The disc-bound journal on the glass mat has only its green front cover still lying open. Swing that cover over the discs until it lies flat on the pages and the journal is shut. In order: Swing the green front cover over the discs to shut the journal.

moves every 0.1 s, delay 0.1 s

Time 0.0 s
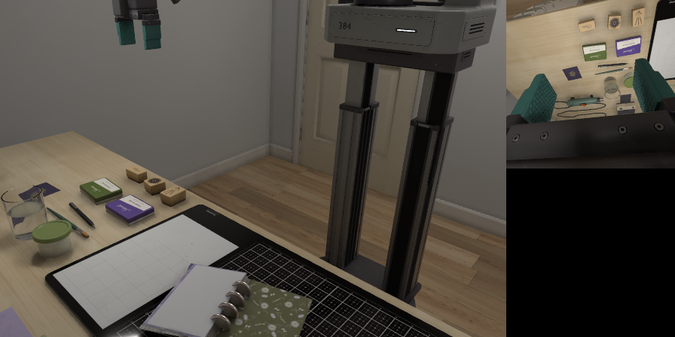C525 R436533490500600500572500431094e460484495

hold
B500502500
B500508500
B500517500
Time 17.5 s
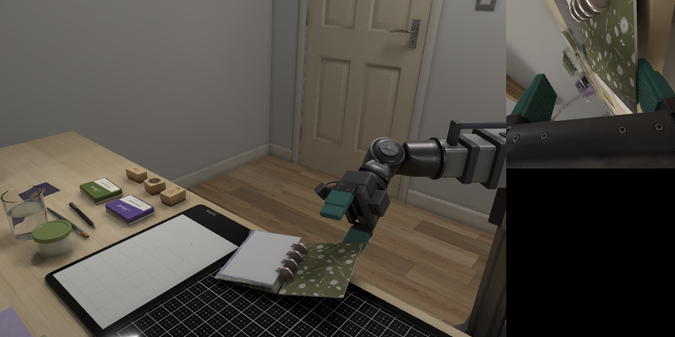C525 R538598395446542427545588518094e590577430

R491489510478505480464
R490491508479504479500
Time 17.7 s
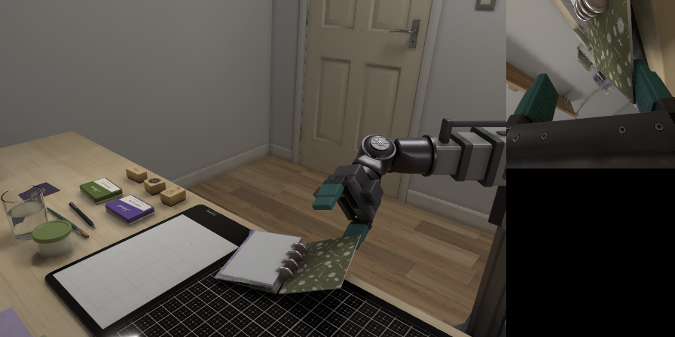C525 R536595397448537423556582502085e587577433

R489492508480503478464
R490493508482503477500
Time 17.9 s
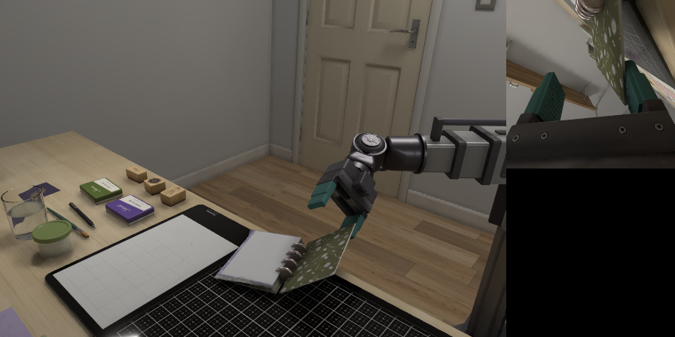C525 R534593398451533419568572489067e584577436

R490494508483504476469
R490495507484504475500
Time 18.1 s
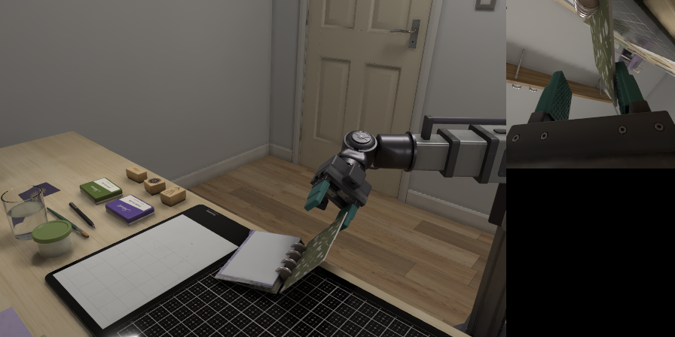C525 R533592399454531417576562482053e580577439

R490496506484505475475
R490497505485505474500
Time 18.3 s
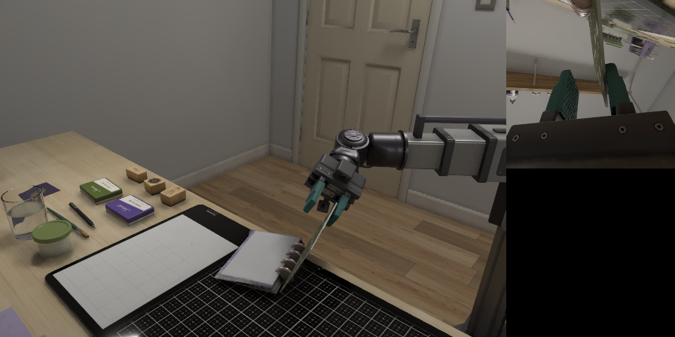C525 R530591401458529414586541471031e577577441

R491497505486505475487
R492498504489504480500
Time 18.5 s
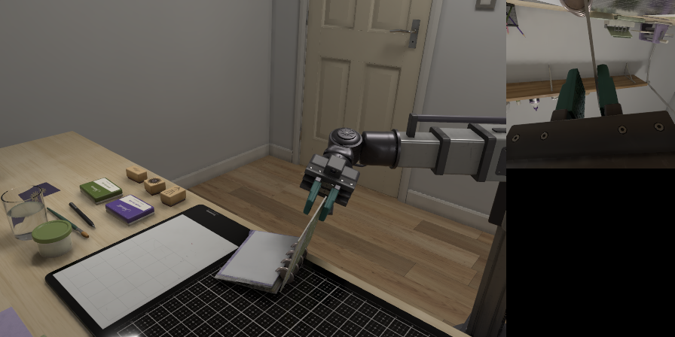C525 R528590402460528413591522465015e574577442

R493498503492503485487
R495499502495502491500
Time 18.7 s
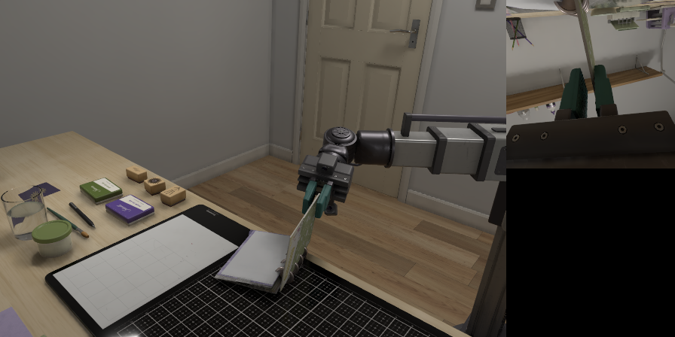C525 R527590403461527412592507461009e571577444

R498500501498501496500
hold
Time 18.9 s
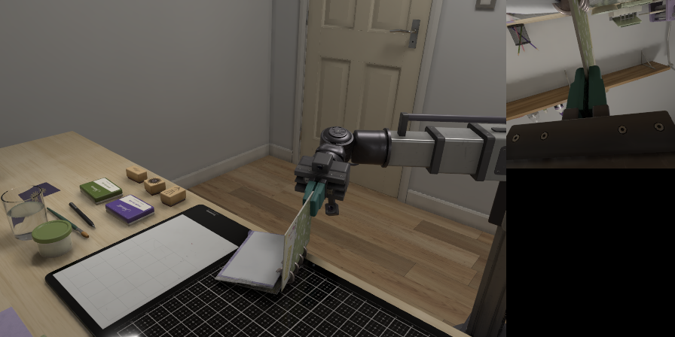C525 R526590403461526412592501460002e570577444

R500500500
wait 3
R493500493
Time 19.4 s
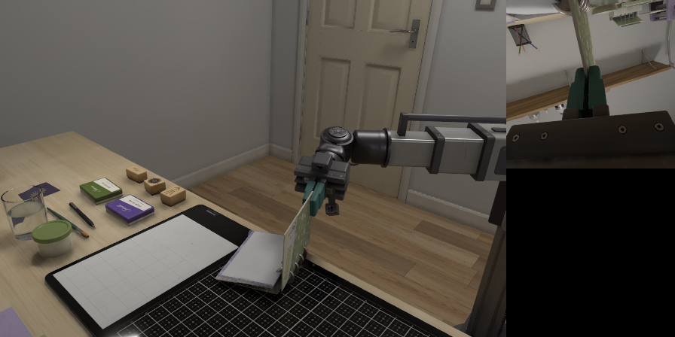C525 R526590403461526412592500460002e570577444

R486500486
R477500477
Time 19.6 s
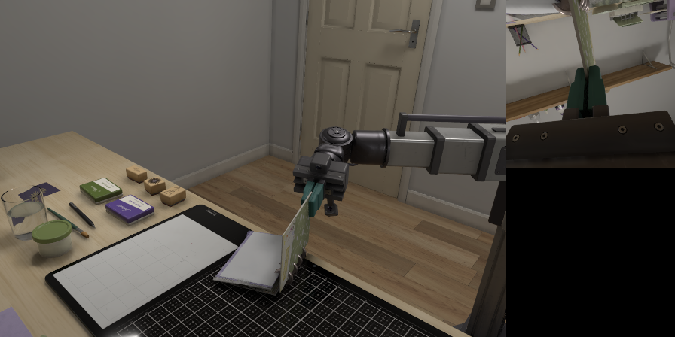C525 R524590402461527412592501460002e569577444

R472500472500499500500
R469500469
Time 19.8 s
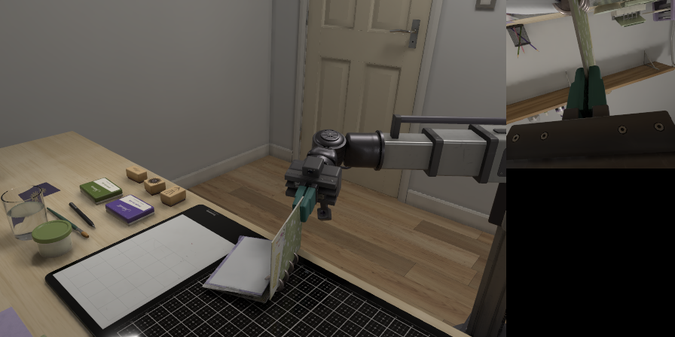C525 R519590397461527412592500460002e565577440

R469500469500499500500
R469500469500499500500
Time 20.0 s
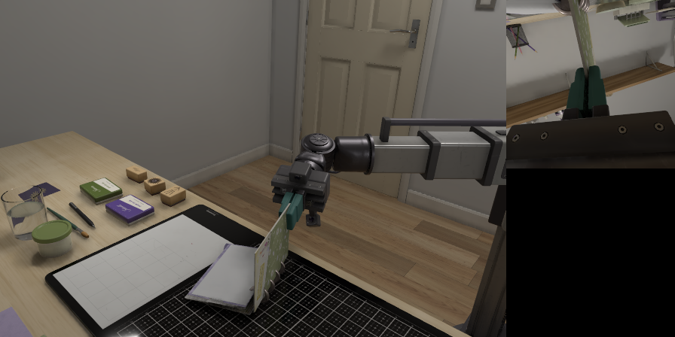C525 R513590391462526411592500461002e558577435

R470500470
R475500475500499500500
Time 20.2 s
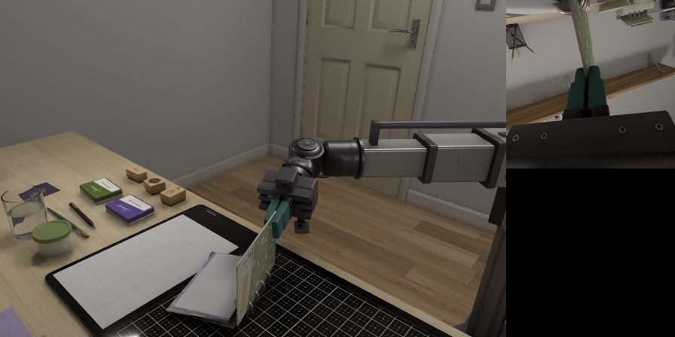C525 R507590384463526411592500461002e552577430

R481500481500499500514
R489500490
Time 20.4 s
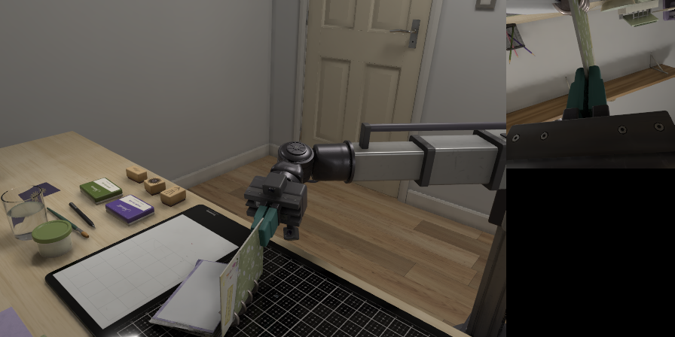C525 R502590380463526411593500462002e546577426

R495500495
hold
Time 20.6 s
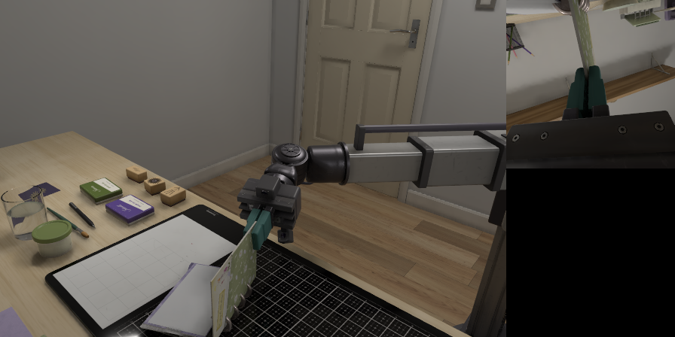C525 R500590378464526411593500462002e543577424

R500500500
hold
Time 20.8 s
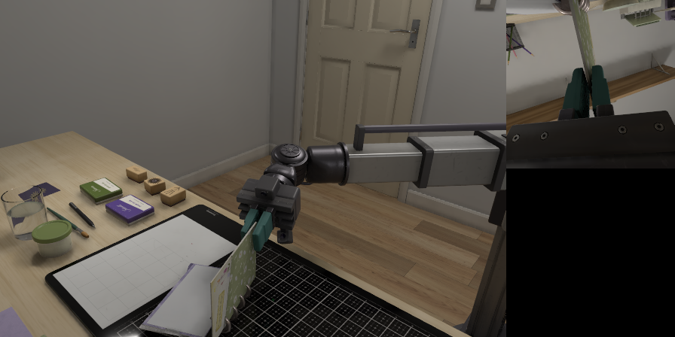C525 R500590378464526411593500462013e543577423

hold
hold
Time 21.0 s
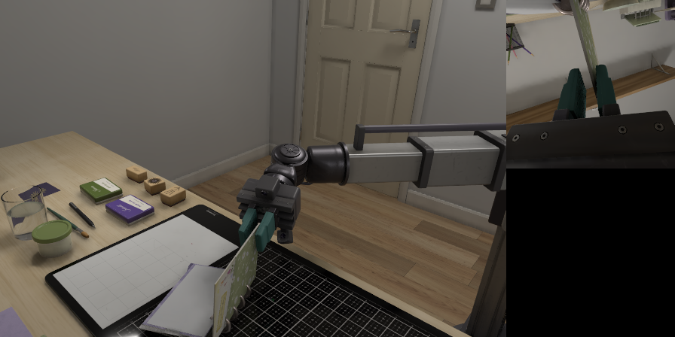C525 R500590378464526411593500462016e543577423

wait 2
R497499501497502494500
R494499503494503488500
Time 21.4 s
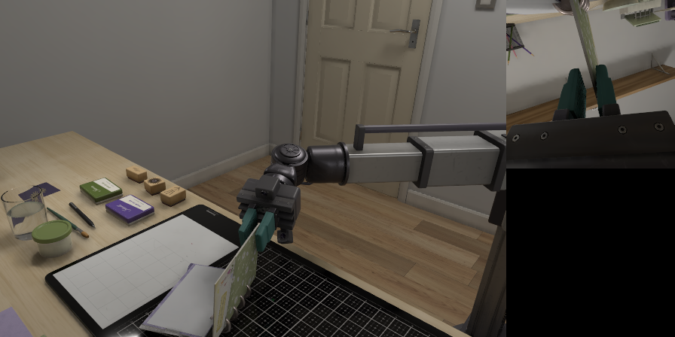C525 R500590378464526411593500462016e543577423

R490499505491505481500
R486499506490506477505
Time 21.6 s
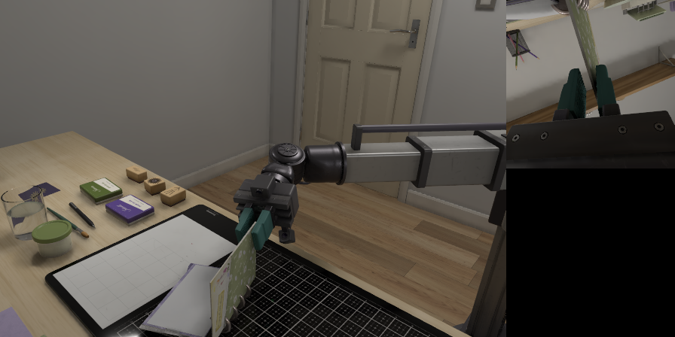C525 R499590378464526410591489460016e542577424

R483500507489506474500
R482502508490505472508
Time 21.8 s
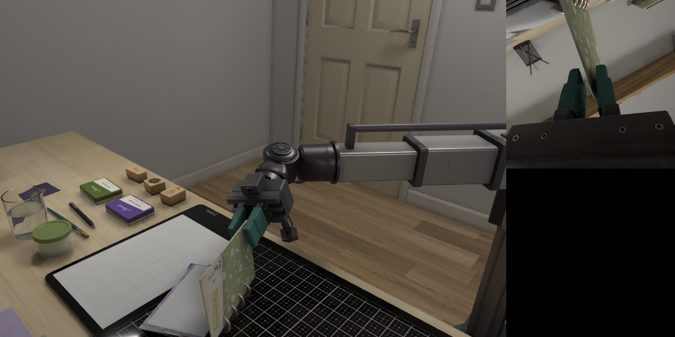C525 R496589380464525410586470458016e539577425

R483504508492504472500
R483506508493504472503
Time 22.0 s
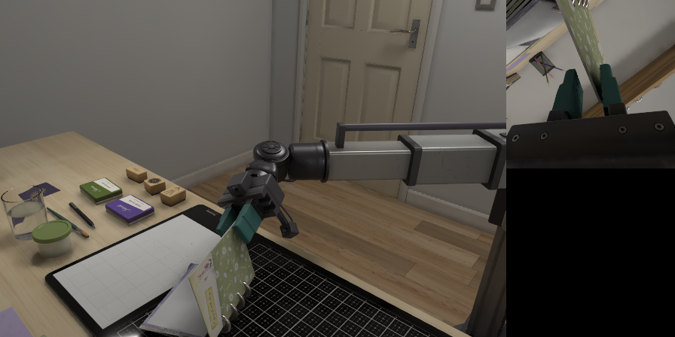C525 R492590381466526410576451457024e534577426

R483508508495505472500
R483510508496506471500
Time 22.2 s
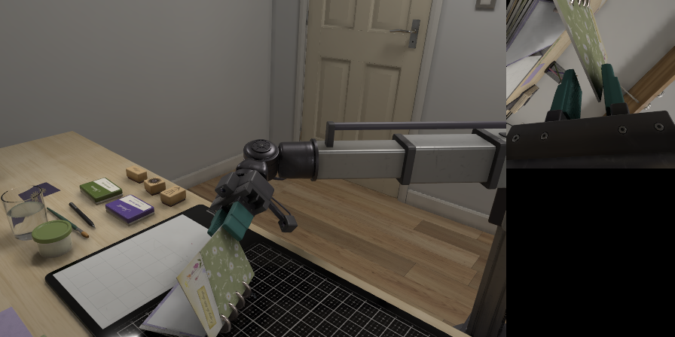C525 R489591383469529409564436458027e530577428

R485512507498506471500
R486514506500507471503
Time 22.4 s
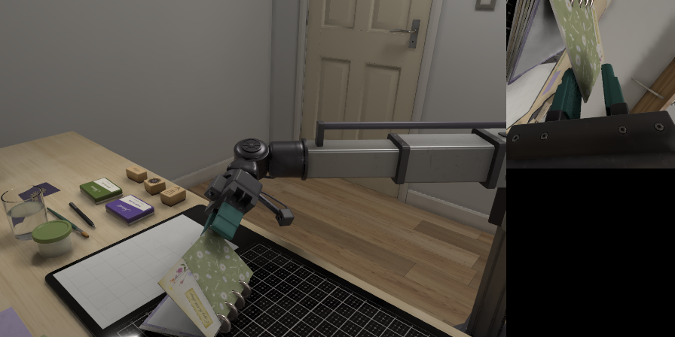C525 R485593384472533410548423457027e525577429

R488515506502508472500
R490516506503510472500
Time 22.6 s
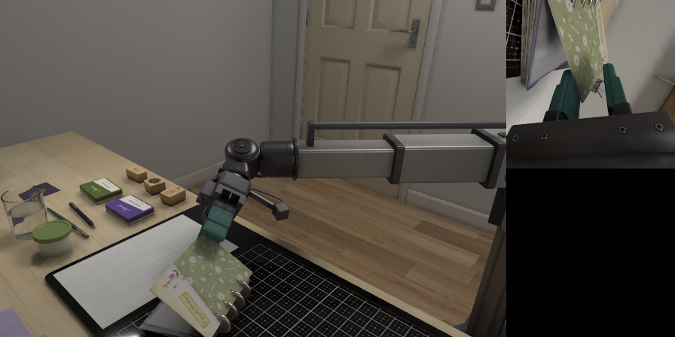C525 R483596385474538411530416455030e521577430

R491518506505511473500
R492519506507511474500
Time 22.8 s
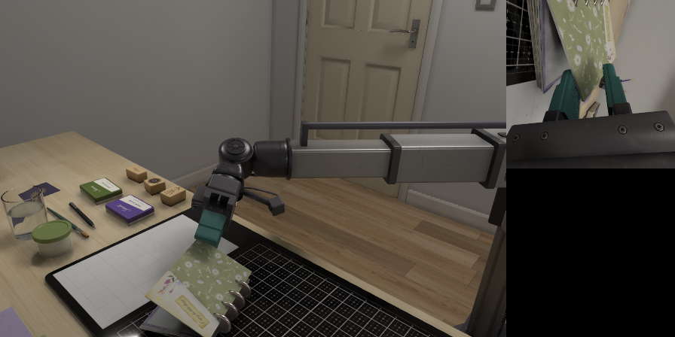C525 R481599387476545414510413452030e518577430

R494517505507509478500
R497514504506508482500
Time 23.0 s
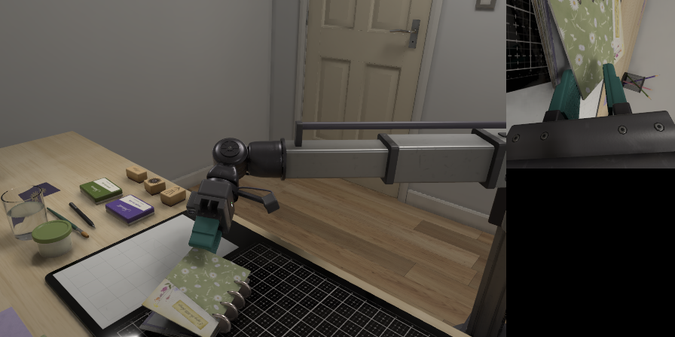C525 R479603388479553418491415448030e515577429

R499512503505506487500
R500510503505504490500
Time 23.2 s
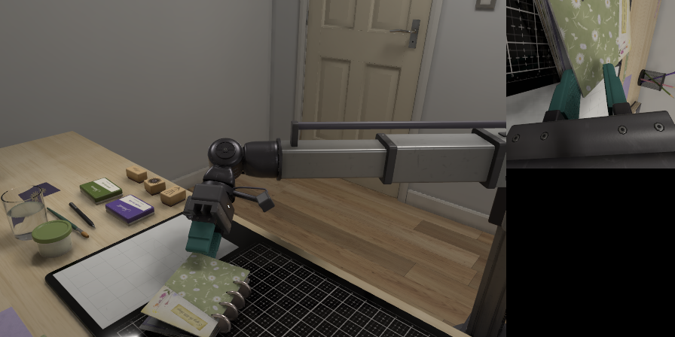C525 R479605389481558421479419445030e513577428

R500507504503502493500
R501504505502501496500
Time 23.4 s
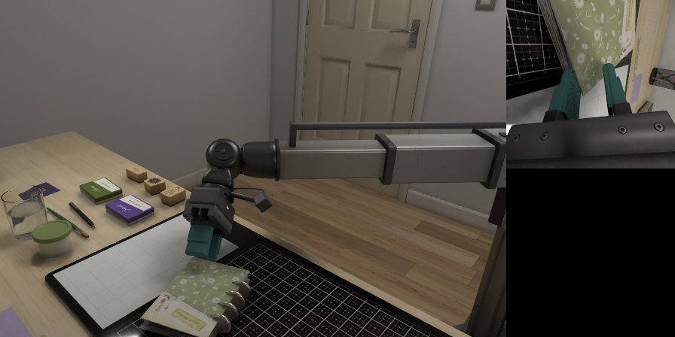C525 R479607389483562423472422443030e512577428

R503501507
R503500507
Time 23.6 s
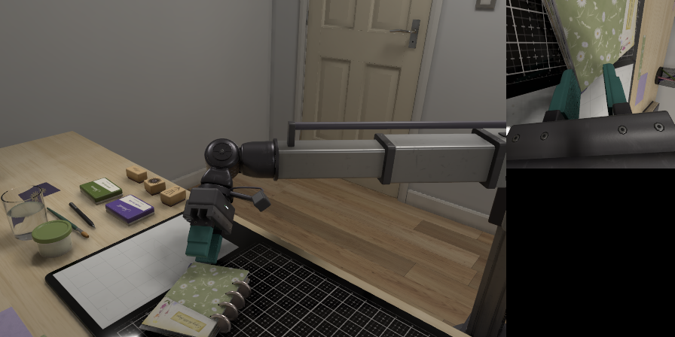C525 R479608390484563424470424443030e512577428

R502500505
hold
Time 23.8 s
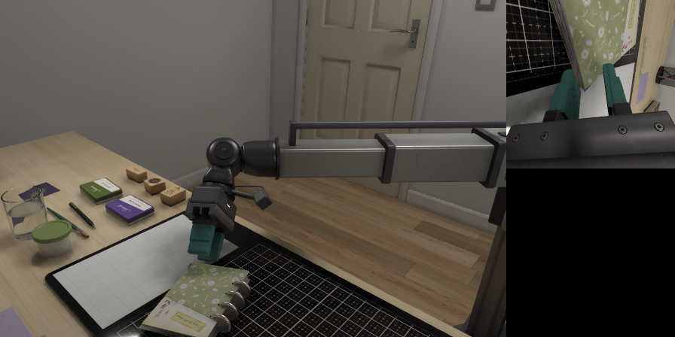C525 R480608392484563424470423443030e512577429

hold
hold
R503494505496500501504
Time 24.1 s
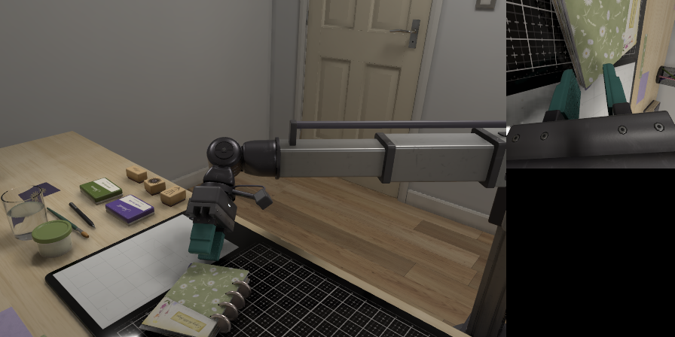C525 R480608392484563424470424443030e512577430

R506488511491500502516
R509480516486500503500
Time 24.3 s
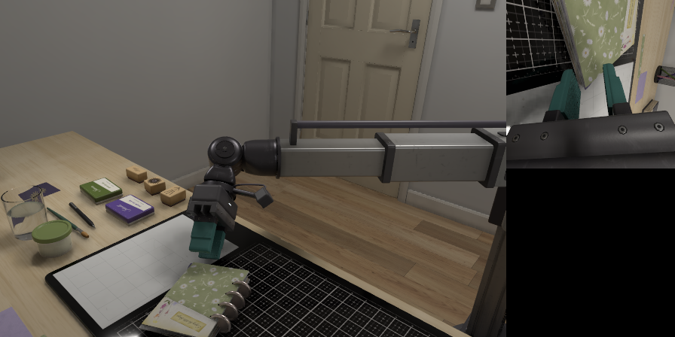C525 R480607392484562423471423444030e513577431

R510474516482500503532
R511470517480500504500
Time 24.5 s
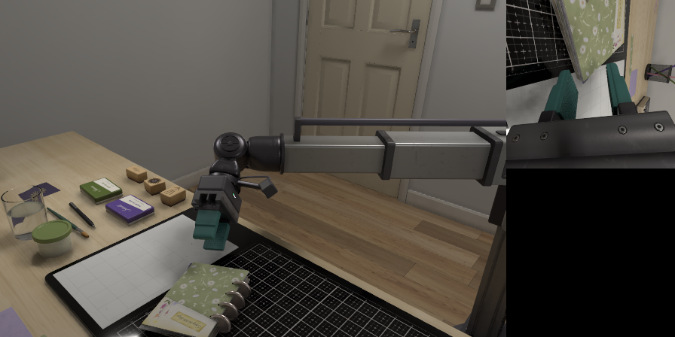C525 R482602396482552417473416453042e515577435

R510468515480500504536
R509467513480500505500
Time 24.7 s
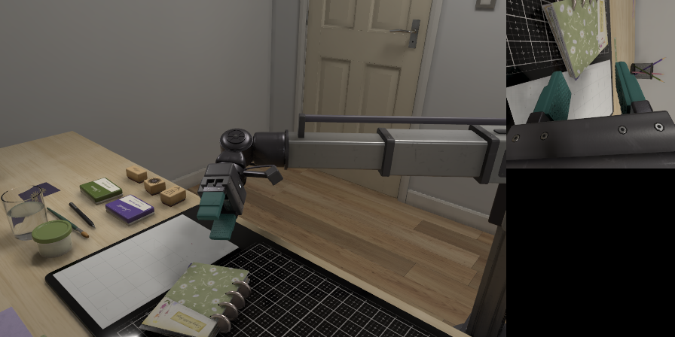C525 R484596400481540410475410465060e518577441

R509467511480500504530
R508471510483500504500
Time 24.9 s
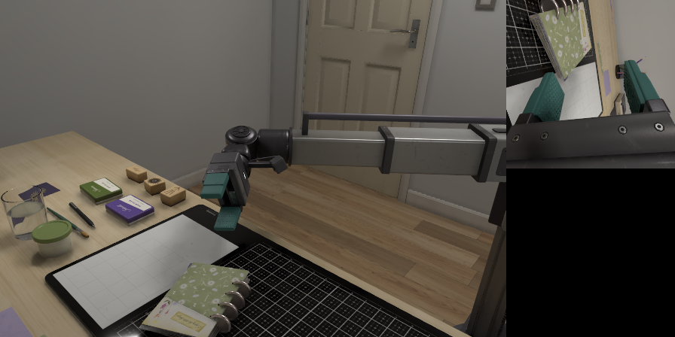C525 R486592402480530407477406475073e520577445

R506478507487500503500
R503487504492500502500
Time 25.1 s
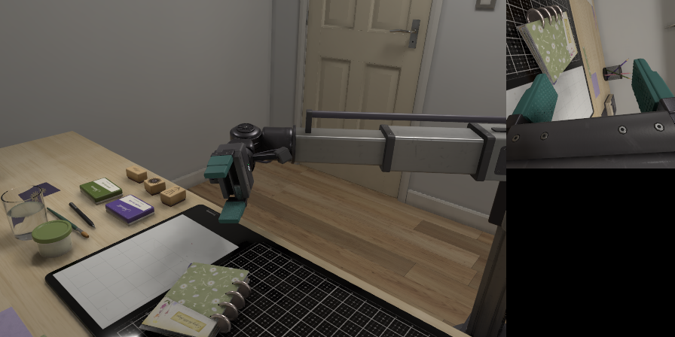C525 R488585404479516404480403488094e522577448

hold
hold
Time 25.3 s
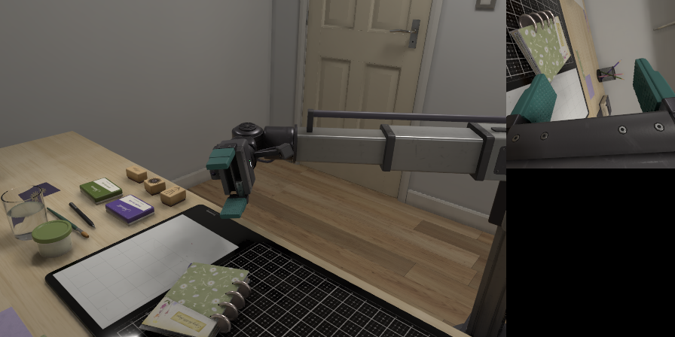C525 R488583405479512403481402492094e523577450

hold
hold
